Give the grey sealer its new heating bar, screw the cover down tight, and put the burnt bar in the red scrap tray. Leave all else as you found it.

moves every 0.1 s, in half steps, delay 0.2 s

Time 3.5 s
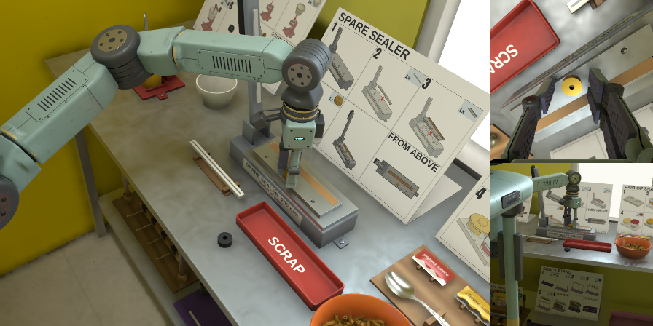C543 R530673432500600500498500600042e447631462

R500500500500500500471
hold
hold
hold
hold
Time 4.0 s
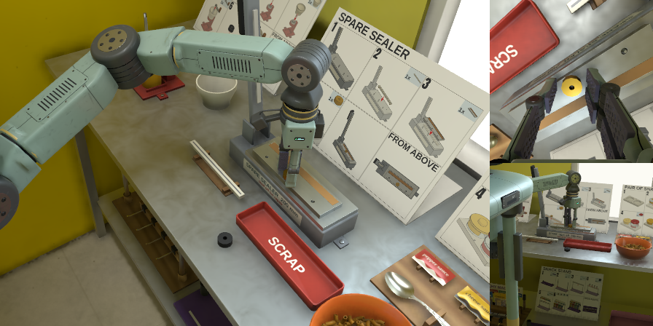C543 R530673432500600500498500600030e447631462

hold
hold
hold
hold
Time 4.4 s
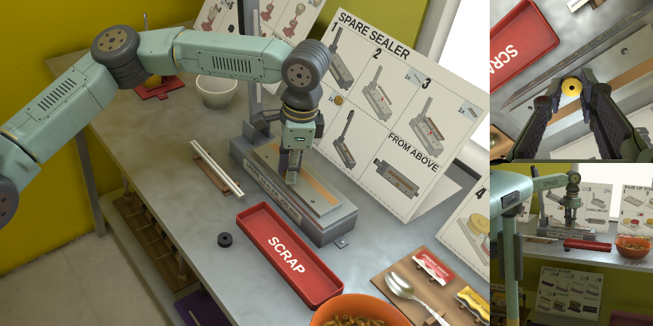C543 R530673432500600500498500600024e447631462

hold
hold
hold
R500500500500454500500e494486499
R500500500500408500500
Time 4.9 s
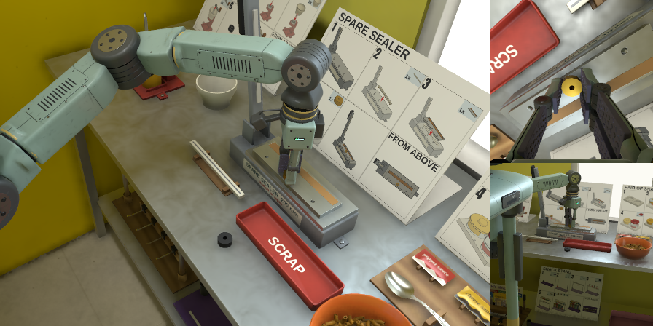C543 R530673432500600500498500600023e447631462

R500500500500388500500
R500500500500386500500
R500500500500386500500
R500500500500384500500e498496499
